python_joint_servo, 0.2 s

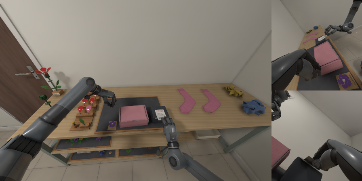R joints -12 46 -35 99 -115 -57 148, 491 -207 100, 96 2 -27, 27 0 96, 0, tips 17 39 124, 24 53 125, 6 54 125, -13 51 122. L joints 40 45 -26 93 89 -80 -37, 590 150 158, -9 -9 -99, -26 96 -6, 0, tips 16 -40 124, 24 -51 125, 6 -51 124, -13 -52 121. Torso joints 670. Base. Camera 137 -4 638, 79 -3 -61, -4 -100 0
right.servo_j([-0.217, 0.797, -0.613, 1.733, -2.003, -0.989, 2.579])
right.gripper.move(0.000)
right.move_thumb(0.017, 0.039, 0.124)
right.move_index(0.024, 0.053, 0.125)
right.move_middle(0.006, 0.054, 0.125)
right.move_ring(-0.013, 0.051, 0.122)
left.servo_j([0.697, 0.788, -0.454, 1.627, 1.548, -1.397, -0.642])
left.gripper.move(0.000)
left.move_thumb(0.016, -0.040, 0.124)
left.move_index(0.024, -0.051, 0.125)
left.move_middle(0.006, -0.051, 0.124)
left.move_ring(-0.013, -0.052, 0.121)
torso.move(0.670)
base.move(0.000, 0.000, 0.000)

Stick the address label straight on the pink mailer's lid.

right.servo_j([-0.232, 0.817, -0.593, 1.790, -1.974, -0.965, 2.546])
right.move_thumb(0.019, 0.057, 0.117)
right.move_index(0.023, 0.044, 0.121)
right.move_middle(0.006, 0.052, 0.123)
right.move_ring(-0.013, 0.047, 0.120)
left.servo_j([0.696, 0.789, -0.454, 1.628, 1.548, -1.396, -0.641])
left.move_thumb(0.017, -0.043, 0.122)
left.move_index(0.024, -0.049, 0.124)
left.move_middle(0.006, -0.050, 0.124)
left.move_ring(-0.013, -0.051, 0.120)
